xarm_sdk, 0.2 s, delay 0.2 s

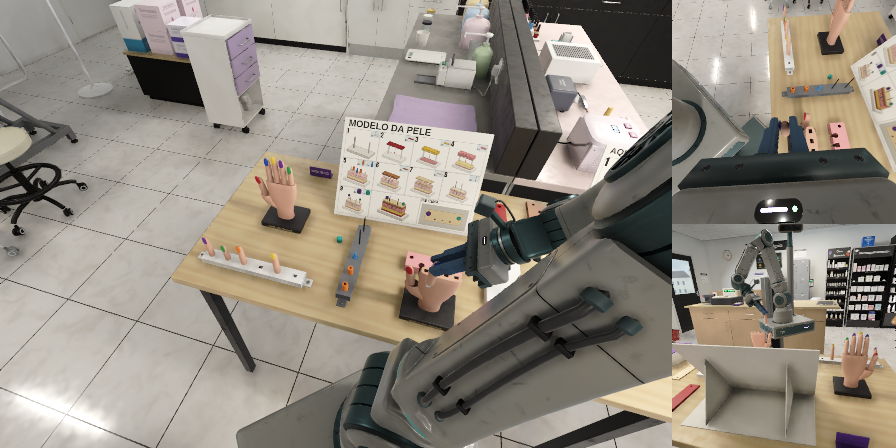R 240 -208 259, 47 47 -74, 74 -67 4, 14. Base. Head -25 47. Camera -5 117 761, 61 -29 -73, -42 -91 0
arm.set_servo_cartesian([239.7, -208.0, 259.0, 176.6, -41.8, 50.2])
arm.set_gripper_position(111)
base.move(0.0, 0.0, 0.0)
head.move(-25.0, 47.3)

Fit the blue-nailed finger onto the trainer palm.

arm.set_servo_cartesian([247.5, -213.7, 258.8, 176.5, -41.8, 50.2])
arm.set_gripper_position(0)
head.move(-24.9, 47.3)
